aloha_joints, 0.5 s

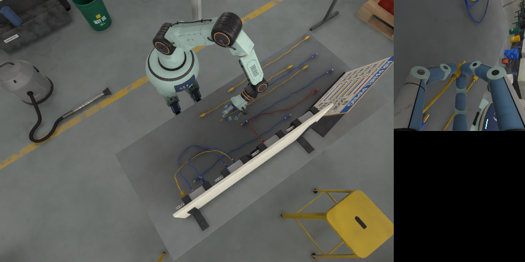R joints -31 50 101 129 -71 38, 427 54 911, 1 -82 -57, -86 -30 42, 9, tips 0 -12 145, 9 5 143, -10 10 146. Torso joints 313. Base. Camera 844 -285 2083, -35 13 -93, 54 84 -8
[-0.532, 0.866, 1.764, 2.250, -1.246, 0.659, 0.06, 0.000, -0.012, 0.145, 0.009, 0.005, 0.143, -0.010, 0.010, 0.146, 0.313, 0.000, 0.000, 0.000]

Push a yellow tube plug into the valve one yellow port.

[-0.530, 0.855, 1.768, 2.251, -1.253, 0.651, 0.05, 0.000, -0.011, 0.144, 0.011, 0.006, 0.144, -0.009, 0.007, 0.145, 0.313, 0.000, 0.000, 0.000]
